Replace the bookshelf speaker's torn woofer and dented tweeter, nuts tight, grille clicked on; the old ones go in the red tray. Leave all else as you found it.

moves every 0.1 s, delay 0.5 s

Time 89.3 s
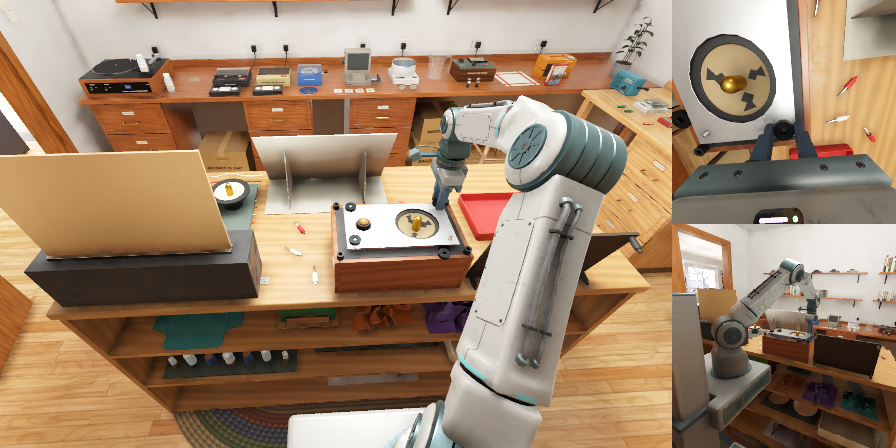C544 R566643417500600499487501599028e565554337 E497545

R501501502500461500500
R501500501
hold
hold
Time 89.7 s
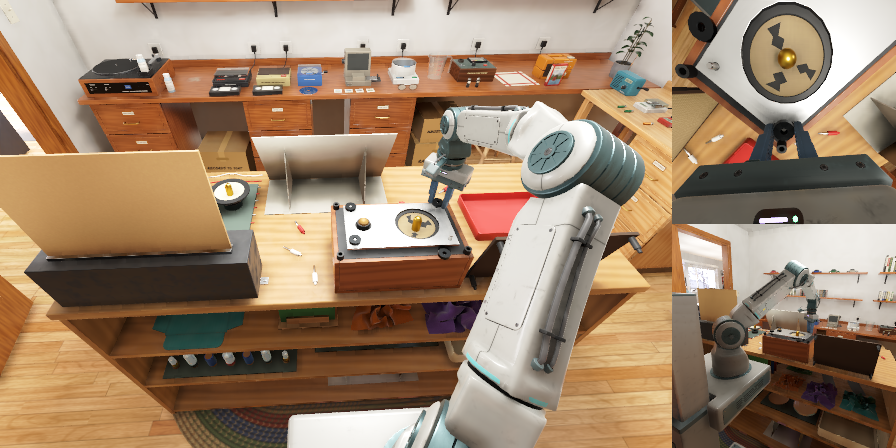C544 R566643417500600499416500554028e571557336 E497545

hold
R500494500500503500500
R499488498500508500500
R496488493500518500500
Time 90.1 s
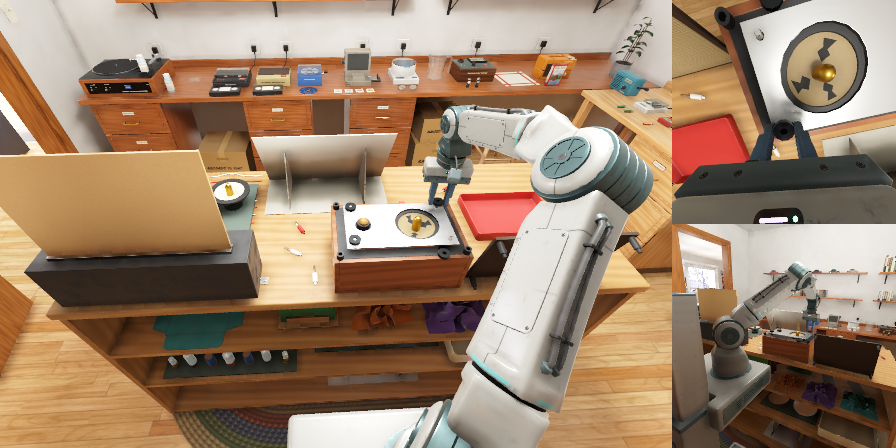C544 R566642417500600499401500511028e575559336 E497545

R494495487500530501500
R490498481500543501500
R488498477500552501500
R486497474499558500500
R486498474499560500500
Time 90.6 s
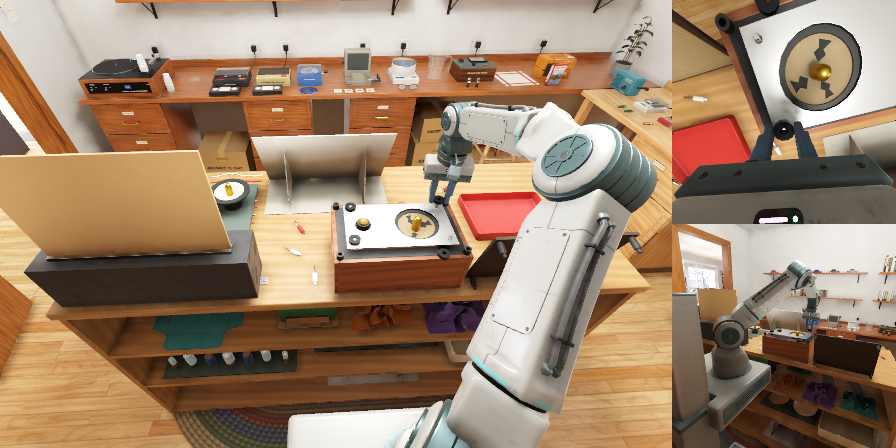C544 R566639417500600500401500516028e574557334 E497545

R487500473499560500500
R487501473500560501500e478474475
R487501473500561501500
R487501473499561501500
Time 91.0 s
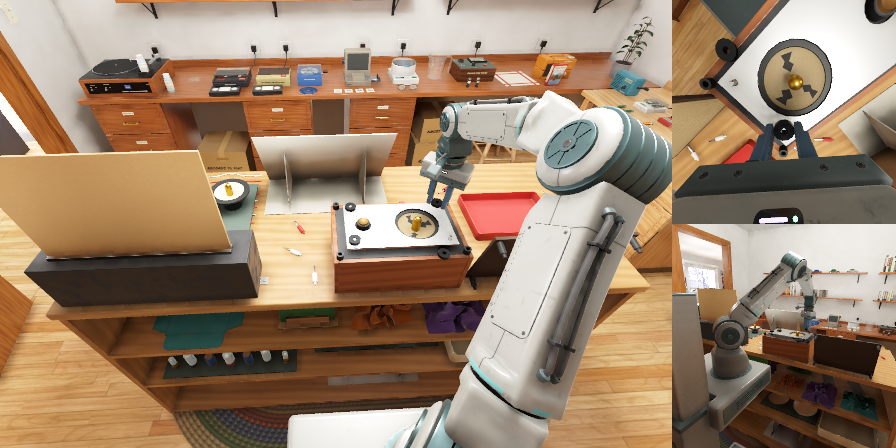C544 R562637409500600500423500564028e569549329 E497545

R486502473499560501500
R486504474499560500500
R487504474500559500500
R488504476500555500500
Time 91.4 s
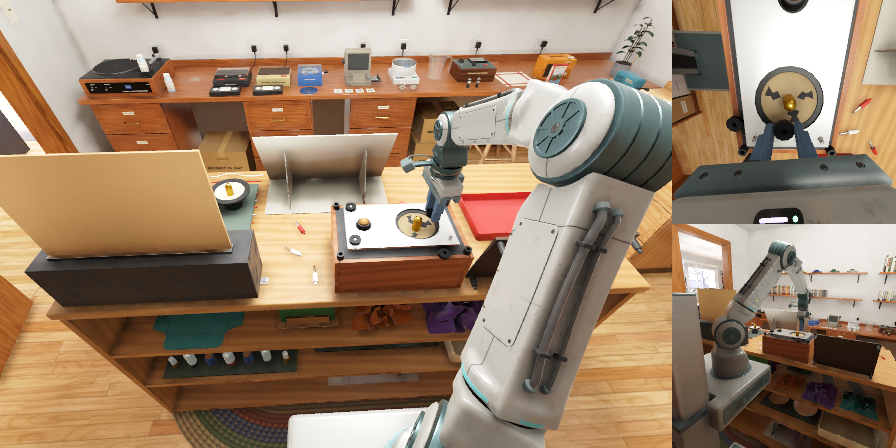C544 R556637398500600500496500600028e559539322 E497545

R491504480500546501500
R493507485499535501500
R497516492499521501500
R499525497499510500500
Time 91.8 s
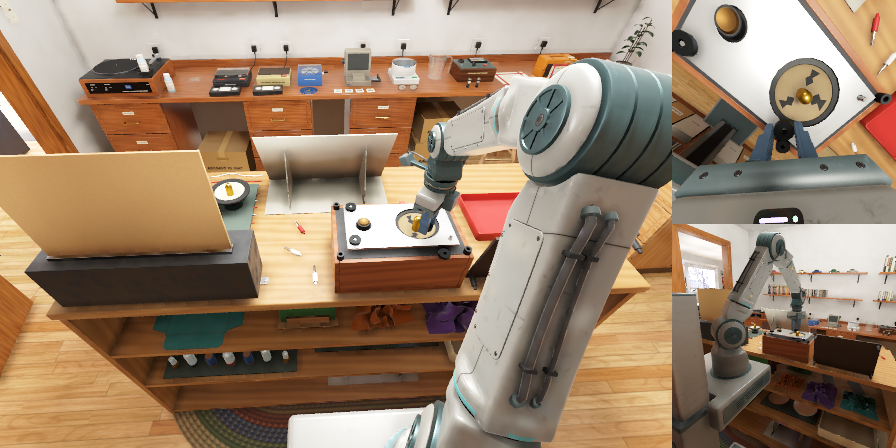C544 R550637387500600500571500570028e550532315 E497545

R500529500
R500526500500501500500
R501516501
hold
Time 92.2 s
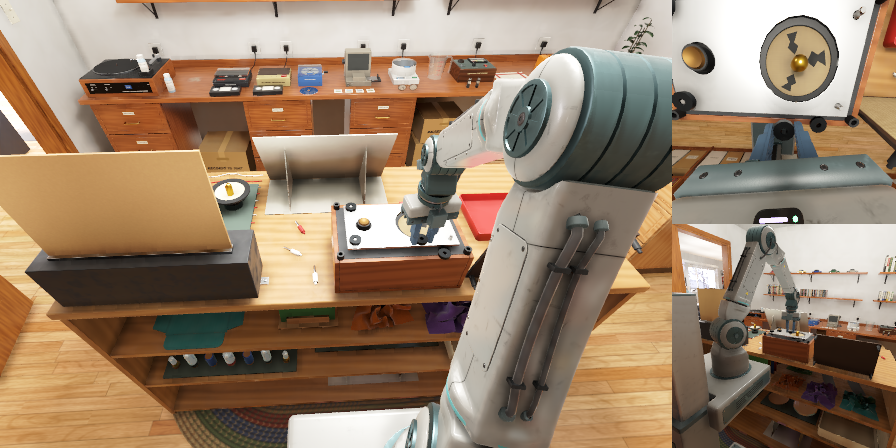C544 R546638378500600500599500513028e543528310 E497545

hold
R501502501500500500514
hold
hold
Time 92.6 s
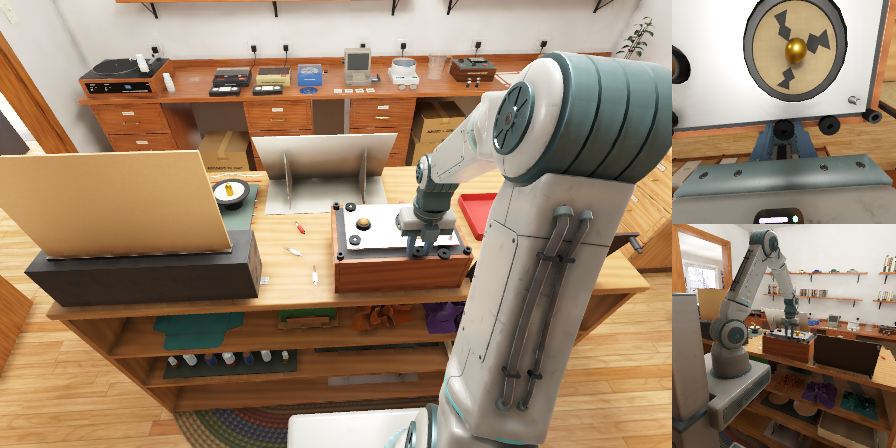C544 R545648377500600499600500503028e543531314 E497545

hold
hold
hold
R501487502
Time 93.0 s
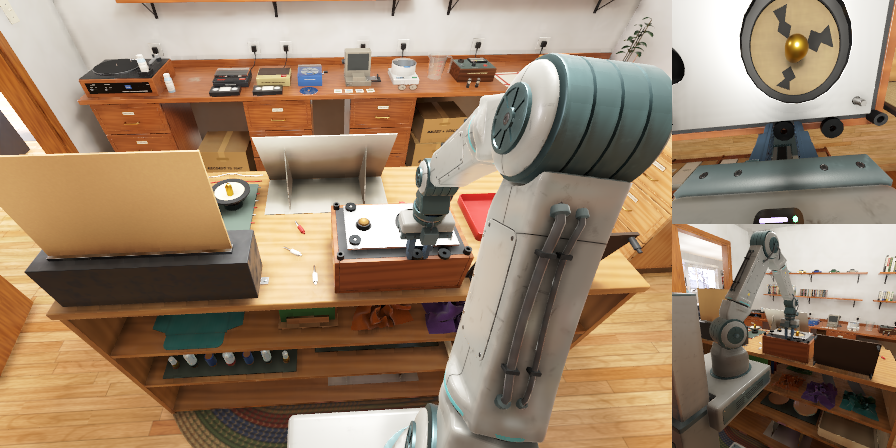C544 R545649377500600499600500503030e544531315 E497545

R500473503500501500500
R497468505500507500500
R494475507500515500500
R488486514500529500500
R483494520500542500500
R477499524499554501500
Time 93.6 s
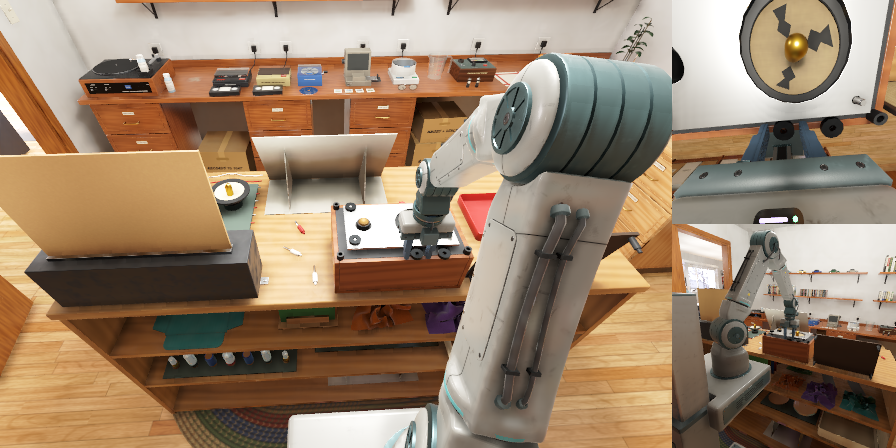C544 R545648377500600499600500503042e543531314 E497545

R474500527500560501500
R472499528500564501500e484506513
R473499529500564500500
R474499529500565501500
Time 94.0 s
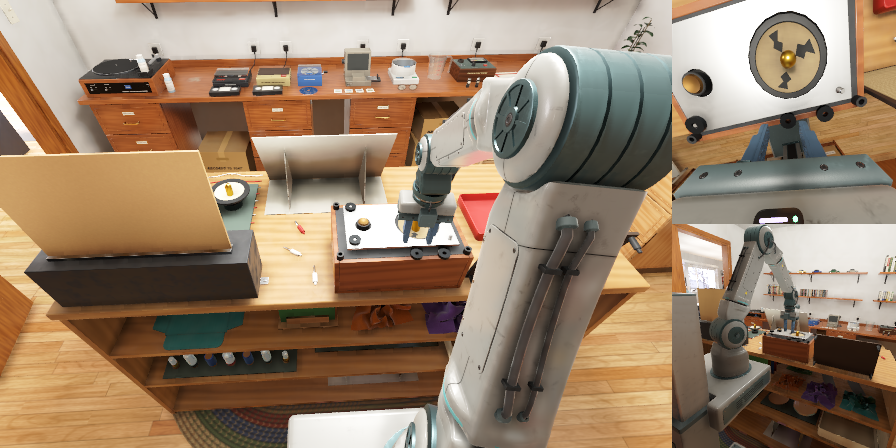C544 R543637380500600500599500483042e540528310 E497545

R473499529500565501500
R472498528500565500500
R473498528500564500500
R473499529501564500500
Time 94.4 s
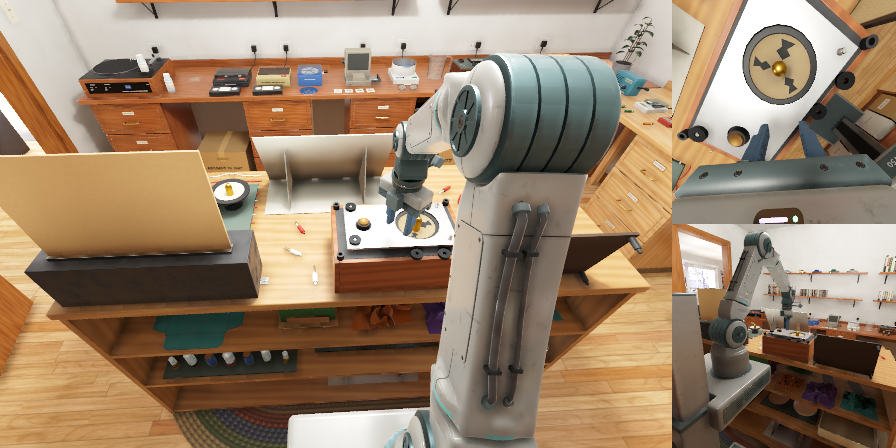C544 R533636389500600500557499418042e534531317 E497545

R474499528501563500500
R477499524500555500500
R482500521500545501500
R488501515501532501500
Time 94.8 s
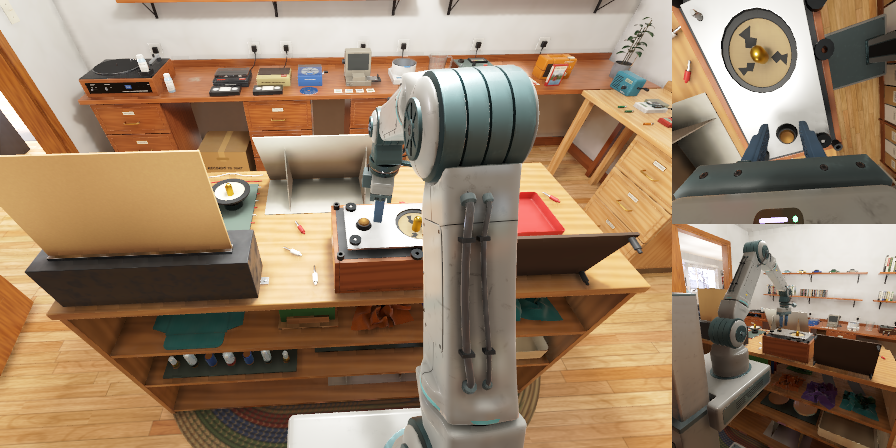C544 R522635400500600499472499404042e525536325 E497545

R494501510501521500500e484504498
R497501506500512500500e484502496
R498501504500507500500e485501496
R499501504e491498495
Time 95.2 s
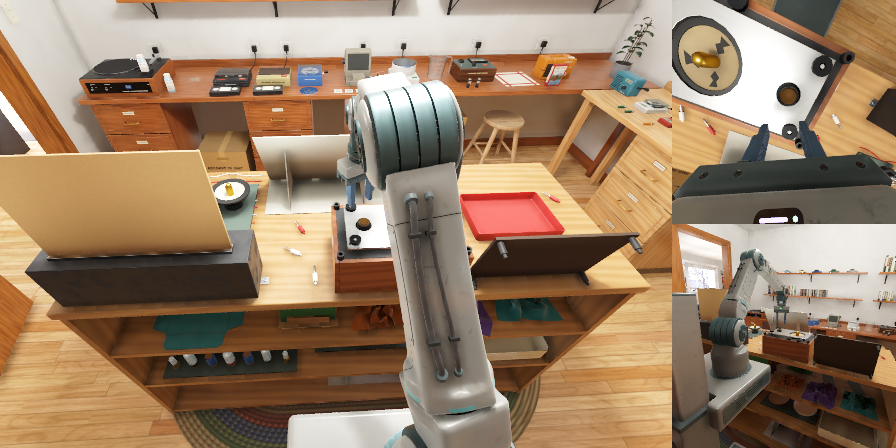C544 R511633410500600499410500457042e514543331 E497545

R500501502500502500500e494497494
Re495497495
R500502502
hold
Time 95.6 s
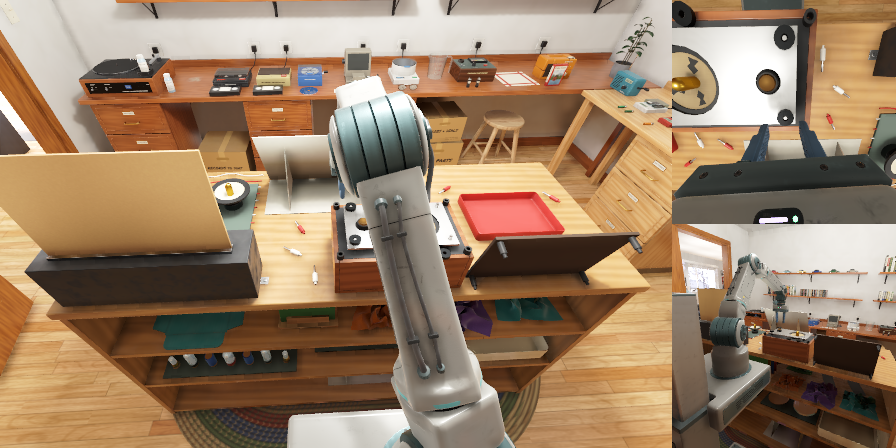C544 R507633415500600500401500490042e508547334 E497545

hold
hold
R502513500e493499495
R502524499e488503497
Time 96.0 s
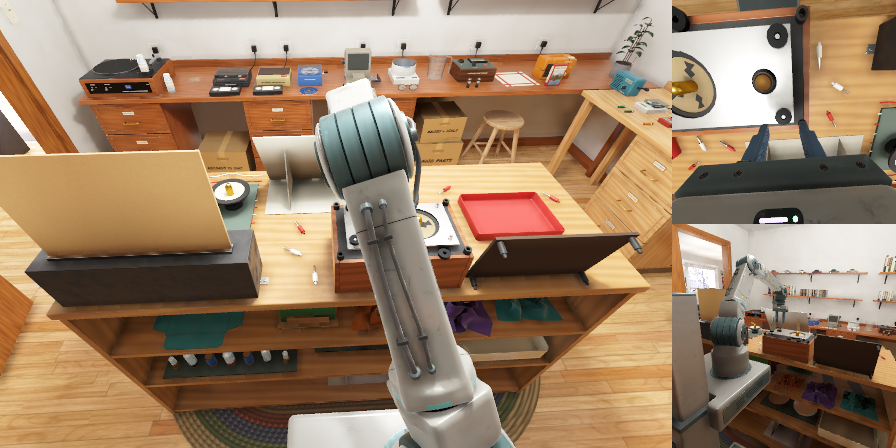C544 R507633415500600500400500494042e504548334 E497545

R501531499e488505499
R501527501
R502517501
hold
hold
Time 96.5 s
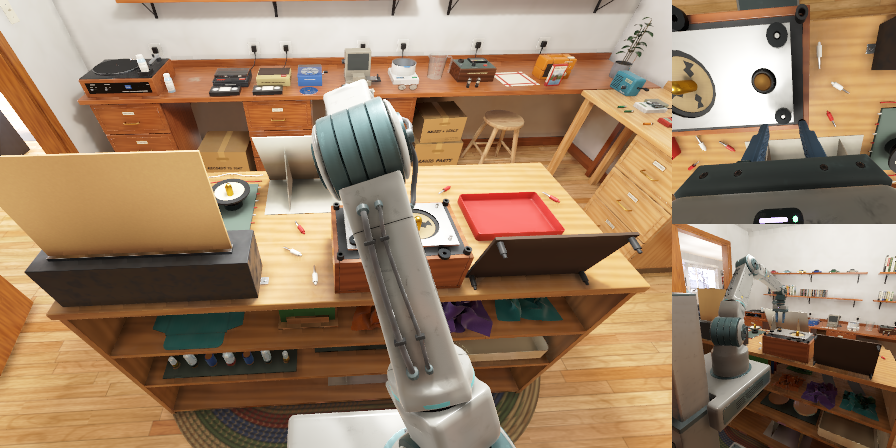C544 R506634415500600500400500494042e503549334 E497545

hold
R500502502500500500460
R500502502500500500460
R501501502500500500470
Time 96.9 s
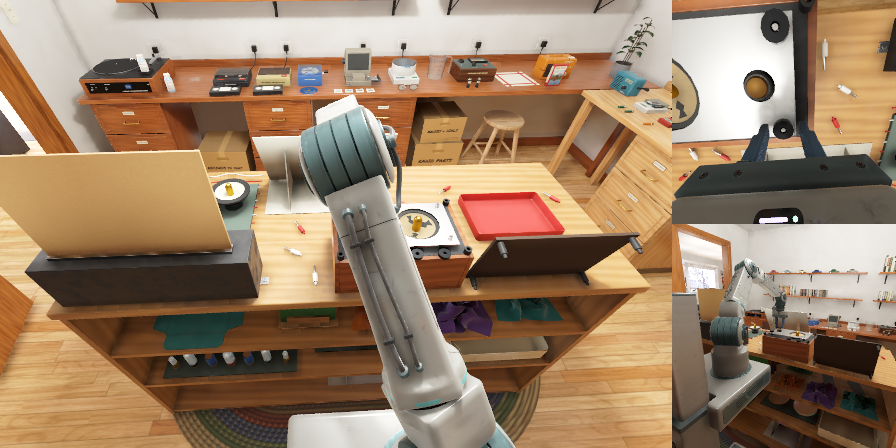C544 R507644414500600499400500494042e500552336 E497545

hold
hold
hold
hold
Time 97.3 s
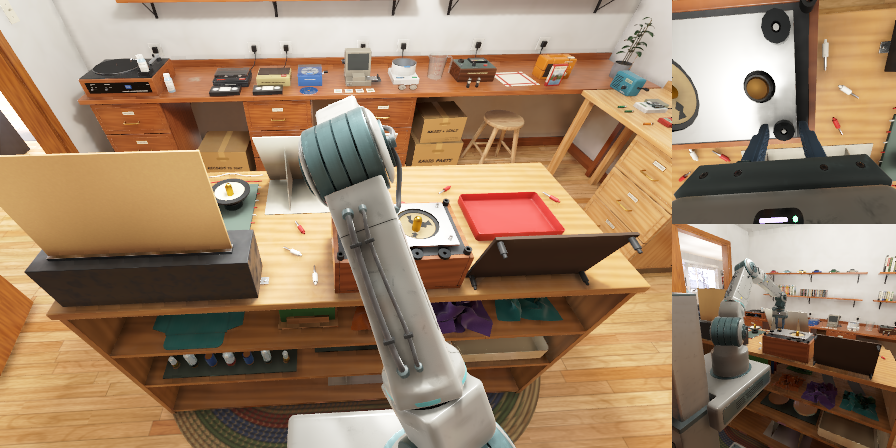C544 R507644414500600500400500494031e500552336 E497545

R501501502500476500500
R501501502500452500500
R501501502500438500500
R501501502500437500500
R501501502500437499500
R501501502500437499500
R501501502500437500500
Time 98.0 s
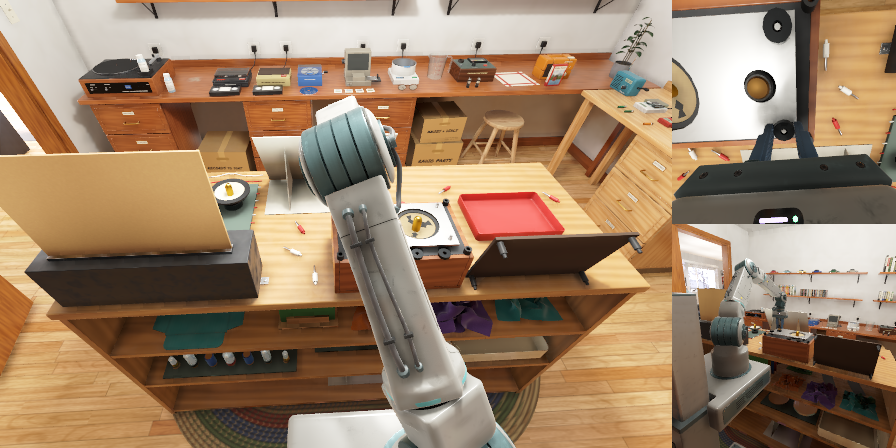C544 R507644414500600500401500484029e501552336 E497545

R501501502500437500500
R500501502500437500500
R500501502500437500500
R501501502500437500500
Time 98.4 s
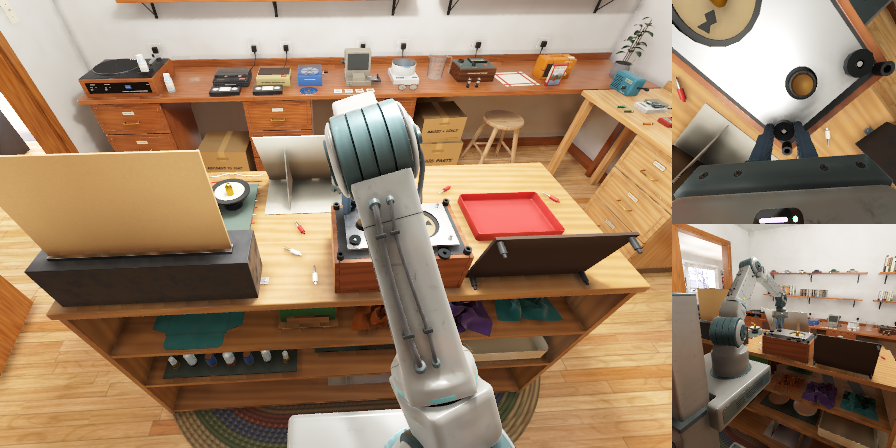C544 R507644414500600499448499415029e508550337 E497545

R501501502500437500500
R501501502500437500500
R501501502500437500500
R501501502500437500500
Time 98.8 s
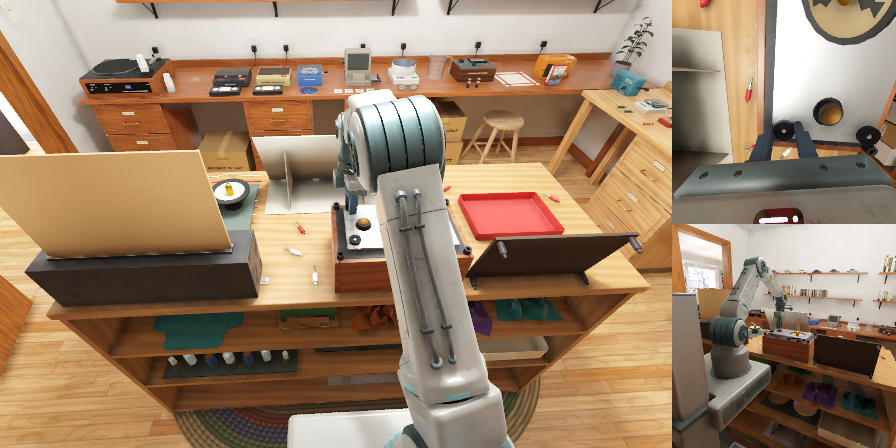C544 R507644414500600499531499405029e515549338 E497545

R500501502500437500500
R500501502500437500500
R500501502500437500500
R500501502500437500500
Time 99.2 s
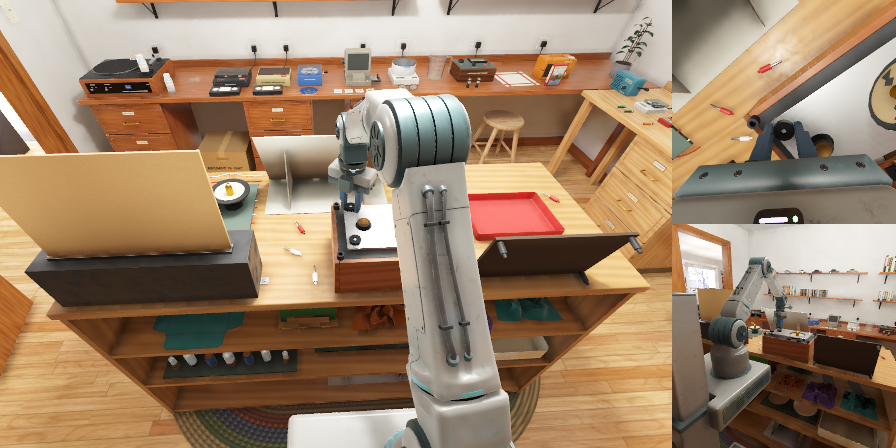C544 R507644414500600499593500462029e521548339 E497545

R501501502501437500500
R501501502501437500500
R500501502501437500500
R500501502501437500500
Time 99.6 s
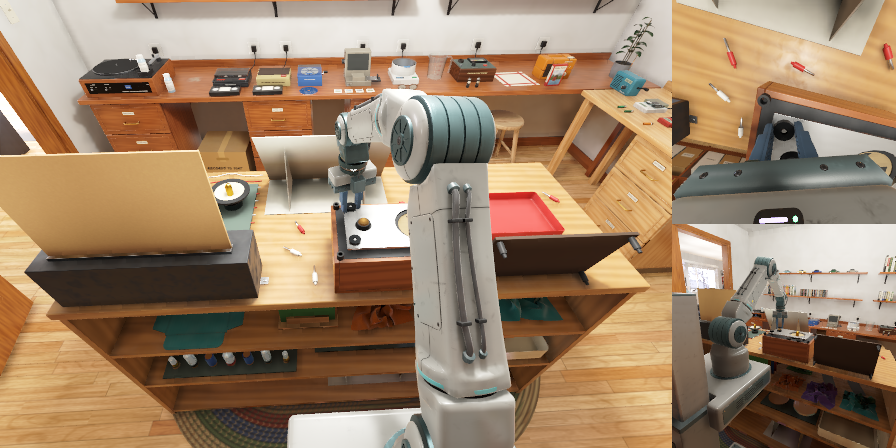C544 R507644414500600499589500546029e528549340 E497545

R500501502501437500500
R500501502501437500500e521502500
R500501502501437500500
R500501502500437500500
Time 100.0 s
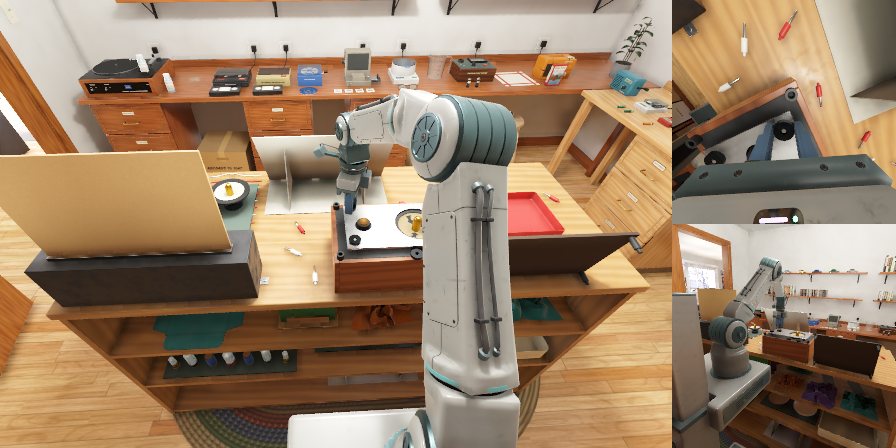C544 R507644414500600499522501598029e535550341 E497545

R500501502500437500500
R500501501500437501500
R500501501500441501500
R500501501500461501500
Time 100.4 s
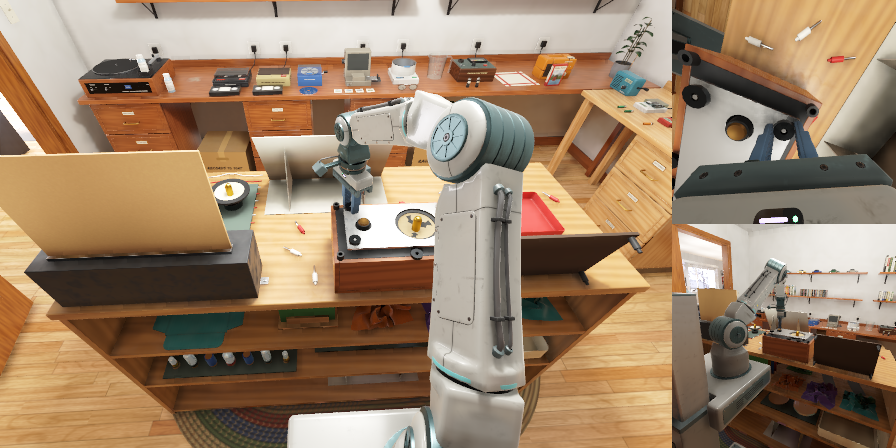C544 R507644414500600499440501580029e542553343 E497545

hold
hold
R500501501500500501500
hold
